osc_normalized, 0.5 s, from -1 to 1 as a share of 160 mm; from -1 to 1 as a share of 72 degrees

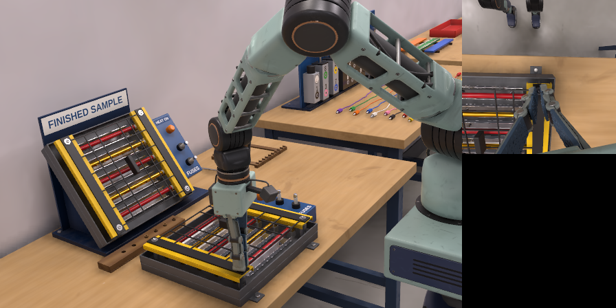R 412 161 90, 0 1 -100, -31 95 1, 8. Base. Camera -240 946 714, 60 -72 -36, -79 -61 -8

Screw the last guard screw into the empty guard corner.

[0.001, 0.002, 0.058, -0.001, -0.006, 0.283, 0.79, 0.000, 0.000, 0.000]
